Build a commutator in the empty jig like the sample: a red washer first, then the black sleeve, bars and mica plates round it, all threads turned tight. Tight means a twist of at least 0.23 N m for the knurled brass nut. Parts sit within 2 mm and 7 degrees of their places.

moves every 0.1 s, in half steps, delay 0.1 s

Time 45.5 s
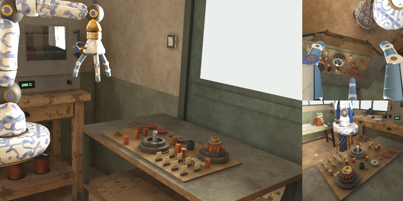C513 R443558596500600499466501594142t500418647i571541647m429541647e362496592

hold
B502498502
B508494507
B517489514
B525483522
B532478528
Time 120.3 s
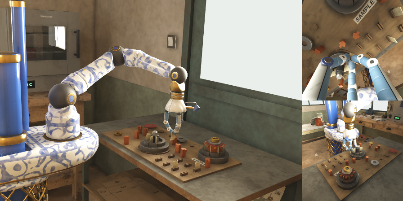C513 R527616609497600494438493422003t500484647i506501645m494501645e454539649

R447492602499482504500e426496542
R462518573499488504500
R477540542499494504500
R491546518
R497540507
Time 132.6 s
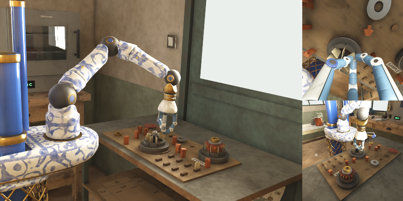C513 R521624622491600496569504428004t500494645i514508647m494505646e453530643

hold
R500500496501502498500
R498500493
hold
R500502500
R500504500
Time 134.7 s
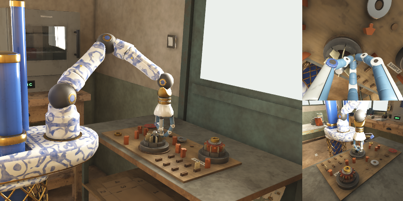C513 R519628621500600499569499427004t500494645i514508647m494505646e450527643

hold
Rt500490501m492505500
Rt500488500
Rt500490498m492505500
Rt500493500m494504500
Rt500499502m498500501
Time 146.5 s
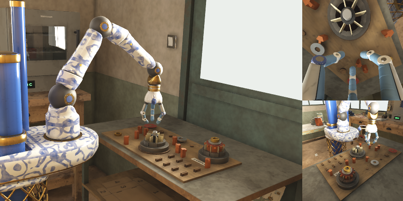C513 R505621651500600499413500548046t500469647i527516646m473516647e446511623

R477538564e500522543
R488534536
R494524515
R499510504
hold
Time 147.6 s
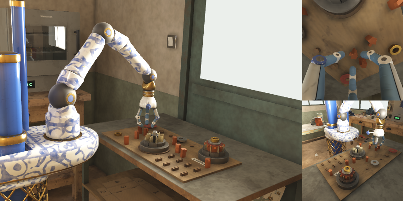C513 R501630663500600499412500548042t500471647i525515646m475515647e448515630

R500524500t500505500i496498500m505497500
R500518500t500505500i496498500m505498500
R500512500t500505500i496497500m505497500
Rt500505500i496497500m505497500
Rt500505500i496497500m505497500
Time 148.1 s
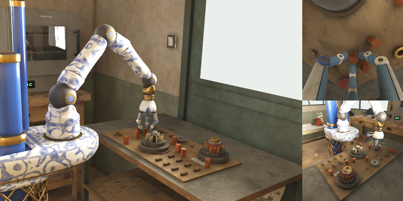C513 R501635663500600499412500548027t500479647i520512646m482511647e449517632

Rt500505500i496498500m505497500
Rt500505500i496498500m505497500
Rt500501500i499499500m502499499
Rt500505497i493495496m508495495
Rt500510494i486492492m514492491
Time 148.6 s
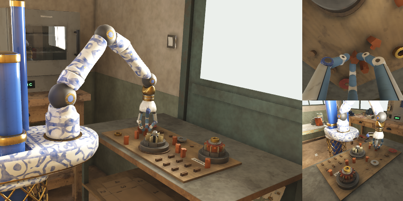C513 R501635663500600499412500548020t500483647i517510647m485509648e449517632

Rt500513493i483491491m517490490
hold
hold
R502482494
R505464483500502500500
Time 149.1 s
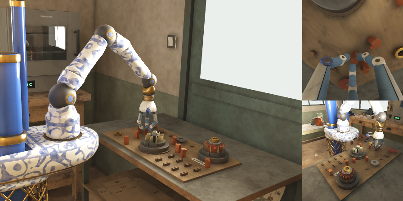C513 R501635663500600499412500548018t500484646i516509646m486508646e449517632

R512450458500508500500
R520444433500514500500
R528442412500518500500
R531442398500524500500
R533442395500528500500
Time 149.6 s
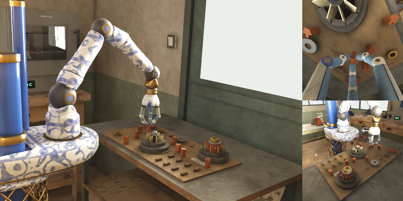C513 R505623650500600500417500555018t500484646i516509646m486508646e447510622

R534442393500528500500e489478457
R534450393497528501500
R534460393497526501500
R532486403497522501500
R525512420500516500500
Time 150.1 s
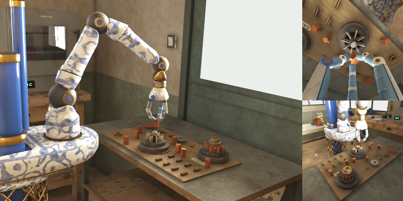C513 R514609619500600500435500576018t500484646i516509646m486508646e446505609

R515544450500510500500
R508564475498508499500
R504562491
R501542498
R500520500
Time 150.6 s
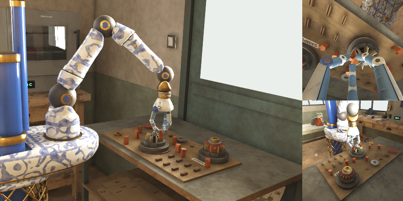C513 R517621609499600499441500581018t500484646i516509646m486508646e453509610

R499506502
hold
hold
hold
R497500503502500501500
R495502507
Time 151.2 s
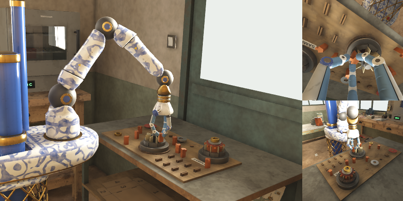C513 R517623610500600499441501581018t500484646i516509646m486508646e454509610

R493502508502502501500
R492500510
R492500510
R494500509
R498502506
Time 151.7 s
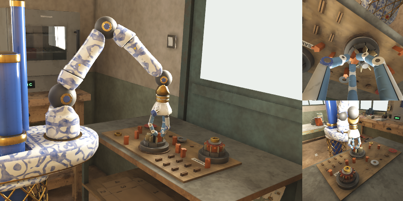C513 R515623612499600500442499581018t500484646i516509646m486508646e453509610

R499502504
R497504501
R498506499
hold
hold
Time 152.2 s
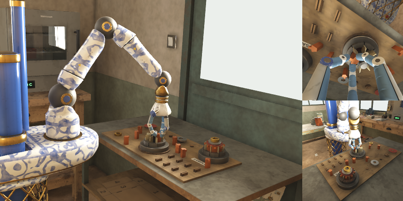C513 R515625613499600500442499581018t500484646i516509646m486508646e453509610

hold
hold
R500500500t500509496i487493493m513493493
Rt500503499i495497498m505497498
Rt500499500i501500500m499500500
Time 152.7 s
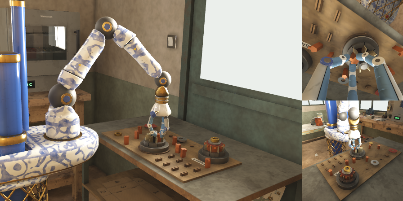C513 R515625613499600500442499581018t500484646i516509646m486508646e453509610

Rt500499500i501501500m499501500
Rt500499500i501501500m498501500
Rt500498500i501501500m498501500
Rt500495500i504503500m495503500
Rt500489500i509505500m490506500
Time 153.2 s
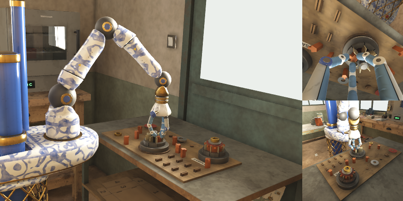C513 R515625613499600500442499581023t500481647i518510647m483509647e453509610

Rt500489500i509505500m490506500
Rt500492500
Ri503502500
hold
R500498500
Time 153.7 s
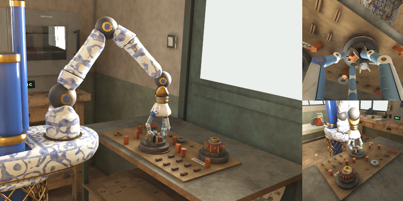C513 R515625613499600500442499581047t500469647i527516647m473515647e453509610

R500482500
R497466501
R479458511500504500500
R455462521500510500500
R424478535500518500500e434472498
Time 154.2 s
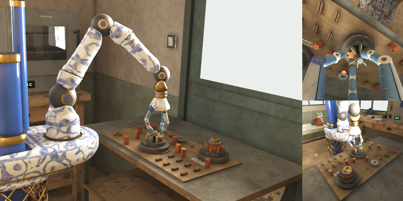C513 R512618614500600500443499582047t500469647i527516647m473516647e449506609

R403496545500526500500
R391514554498532499500
R391524554497532501500
R403536545499528502500
R423542536501520503500
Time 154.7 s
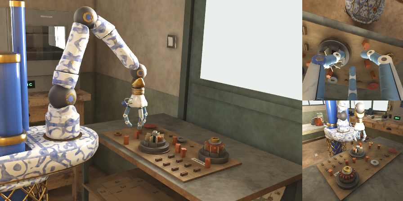C513 R486620627501600499466501594047t500469647i527516647m473516647e432500608

R453542522501514503500
R477536510
R494522504
hold
R500500500500500500500
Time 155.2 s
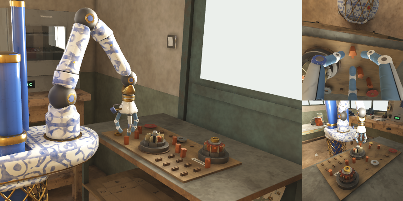C513 R477629631500600499474501596047t500469647i527516647m473516647e432501612

hold
hold
R500508500t500502500i498499500m502499500
R500518500t500505500i496498500m504498500
R500524500m504498500
R500522500t500505500i496498500m504498500
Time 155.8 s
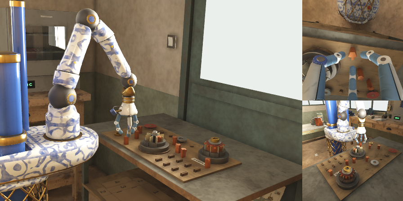C513 R477631631500600499474501596041t500472647i525515647m475514647e433502613

R500516500t500505500i496497500m504497500
R500510500t500505500i496497500m504497500
R500506500t500505500i496497500m504497500
Rt500505500i496498500m505498500
Rt500505500i496498500m505498500
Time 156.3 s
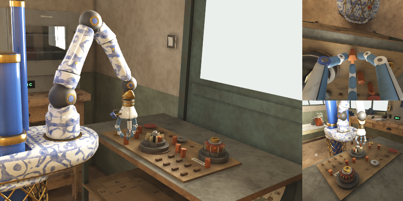C513 R477634631500600499474501596026t500480647i519511647m481510647e436503616

Rt500505500i495498500m505498500
Rt500499500i496498500m505497500
Rt500501499i499499499m501499499
Rt500507497i493496496m507496496
Rt500513495i487493493m512493493
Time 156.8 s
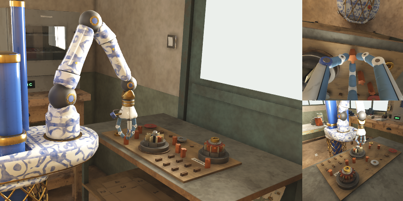C513 R477634631500600499474501596021t500482647i517509647m485509647e436503616

Rt500514494i484491491m516491491
Rt500513494i484490491
R503496499
R507480498
R516462498
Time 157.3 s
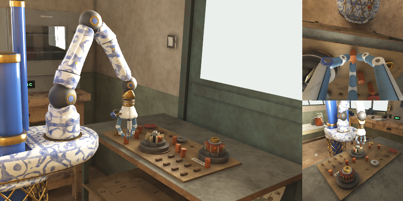C513 R477634631500600499474501596018t500484646i515510646m486508646e436503616

R541446495500504500500
R569436493500506500500
R592430491500510500500
R602428491500512500500e520508508
R608432489500514500500
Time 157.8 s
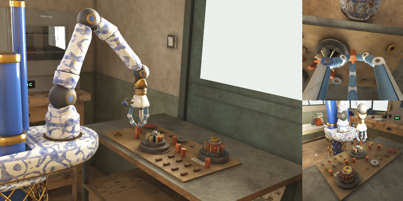C513 R496616629500600500480500598018t500484646i515510646m486508646e436502612

R607440491500512500500i485489491
R594468490498510499500
R578502492499508497500
R551542496501506498500
R527566498501504498500
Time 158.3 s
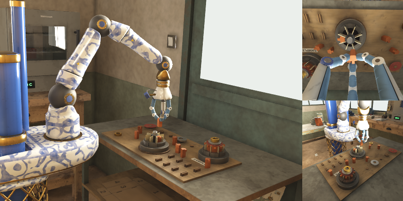C513 R518610627500600499489501599018t500484646i516509646m486508646e446507616

R511564500
R502546501
R498524499
R498506499
hold
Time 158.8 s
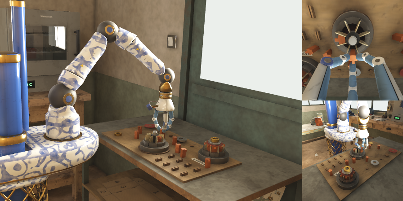C513 R520623627500600499490501599018t500484646i516509646m486508646e454513620

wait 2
R497500497499504502500
R494502493499506504500
R493502491
R492502493
R492500493
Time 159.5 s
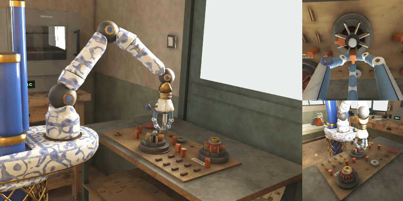C513 R519623625498600499492501600018t500484646i516509646m486508646e454513619

R491500494
R493500495i486488491
R494502498
R498504499
R500506500
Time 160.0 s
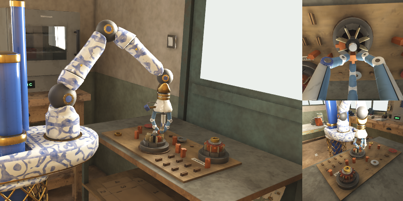C513 R517624624499600499492501600018t500484646i516509646m486508646e453512619

R500506500
hold
hold
hold
Rt500508496i491493495m509495495
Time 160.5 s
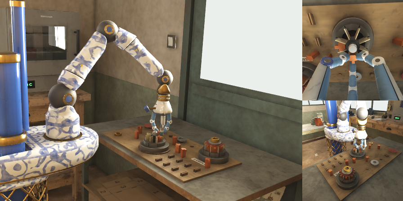C513 R517625624498600499492501600018t500484646i516509646m486508646e453513619

Rt500501499i498499499m502499499
Rt500499500i501500500m499500500
Rt500499500i501501500m499501500
Rt500499500i501501500m498501500
Rt500498500i502501500m498501500
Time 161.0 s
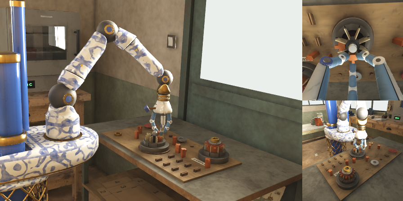C513 R517625624498600499492501600021t500482647i518509647m485509646e453513619

Rt500492500i507504500m493504500
Rt500487500i510506500m489506500
Ri507505500
Rt500494500
hold
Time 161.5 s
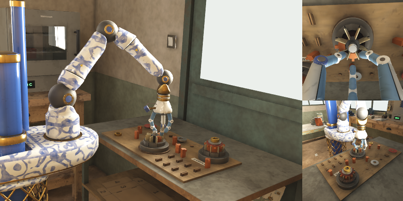C513 R517625624498600499492501600044t500469647i526515647m475515646e453513619

hold
R501494498
R500476500
R495462507
R483460526500498500500
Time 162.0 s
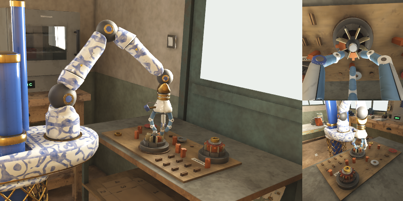C513 R517622624499600499492501600046t500469647i527516647m473516646e451511618

R472470549500496500500
R459488576500492500500e465494523
R450504594500490500500e467500534
R444516603500488500500
R444520605500488500500
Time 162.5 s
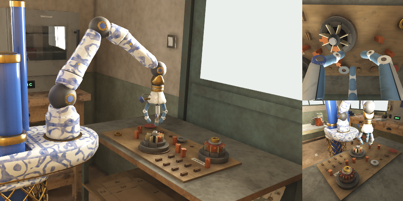C513 R507618642499600498486501599047t500469647i527516647m473516646e443509624

R441524606503488499500
R446524599503488499500
R453526587502490501500
R465530568502494501500
R478530539
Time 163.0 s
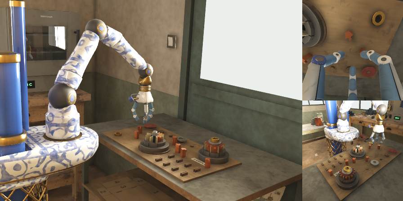C513 R494624667500600499476501597047t500469647i527516647m473516646e439513634

R491524518
R497514503500498500500
hold
hold
hold
